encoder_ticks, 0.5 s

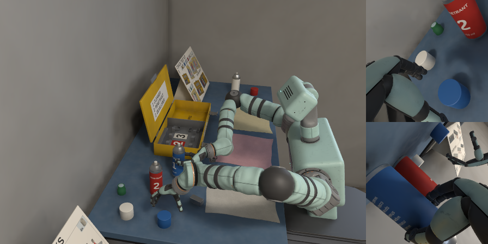R joints 100 53 -95 122 5 -71 44, 587 -18 107, 99 -9 -9, 9 100 -1, 45, tips 14 9 105, 18 66 105, 4 66 105. L joints -34 142 42 103 107 -40 54, 572 266 99, -1 1 -100, -99 16 1, 81, tips 13 10 103, 18 -89 104, 3 -90 105. Torso joints 155. Base. Camera 370 1142 946, 15 -86 -49, -98 -18 2
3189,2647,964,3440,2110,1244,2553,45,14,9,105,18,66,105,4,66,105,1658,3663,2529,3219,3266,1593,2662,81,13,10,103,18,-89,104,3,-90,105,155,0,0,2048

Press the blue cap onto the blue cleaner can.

3172,2636,956,3431,2093,1239,2557,30,16,43,96,17,44,99,4,55,102,1520,3692,2599,3188,3139,1647,2724,81,13,10,103,18,-89,104,3,-90,105,154,0,0,2048
